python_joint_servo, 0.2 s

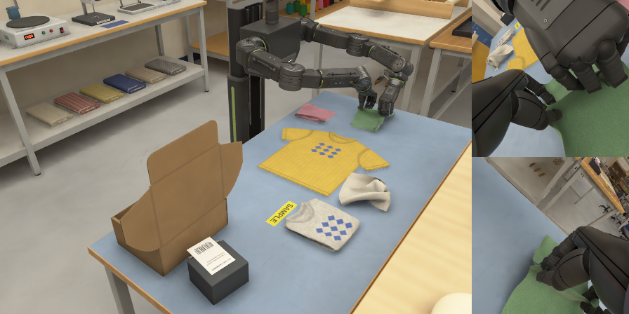R joints 88 23 -96 80 112 -52 -40, 539 23 47, 0 0 -100, 3 100 0, 0, tips 14 27 105, 20 38 104, 4 41 105, -11 39 102, -23 40 92. L joints 84 11 -85 41 116 -71 -67, 628 20 48, -1 1 -100, 2 100 1, 0, tips 15 -34 104, 17 -47 105, 2 -40 106, -11 -38 102, -23 -40 92. Torso joints 615. Base. Camera 1201 -1581 882, -56 63 -55, 76 65 -4
right.servo_j([1.535, 0.395, -1.675, 1.393, 1.960, -0.914, -0.706])
right.gripper.move(0.000)
right.move_thumb(0.014, 0.027, 0.105)
right.move_index(0.020, 0.038, 0.104)
right.move_middle(0.004, 0.041, 0.105)
right.move_ring(-0.011, 0.039, 0.102)
right.move_little(-0.023, 0.040, 0.092)
left.servo_j([1.458, 0.184, -1.484, 0.720, 2.029, -1.247, -1.170])
left.gripper.move(0.000)
left.move_thumb(0.015, -0.034, 0.104)
left.move_index(0.017, -0.047, 0.105)
left.move_middle(0.002, -0.040, 0.106)
left.move_ring(-0.011, -0.038, 0.102)
left.move_little(-0.023, -0.040, 0.092)
torso.move(0.615)
base.move(0.000, 0.000, 0.000)

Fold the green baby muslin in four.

right.servo_j([1.560, 0.394, -1.663, 1.411, 1.965, -0.934, -0.678])
right.move_thumb(0.015, 0.050, 0.097)
right.move_index(0.016, 0.029, 0.100)
right.move_middle(0.004, 0.037, 0.102)
left.servo_j([1.481, 0.216, -1.475, 0.770, 2.026, -1.262, -1.134])
left.move_thumb(0.015, -0.052, 0.096)
left.move_index(0.017, -0.039, 0.102)
left.move_middle(0.004, -0.034, 0.102)
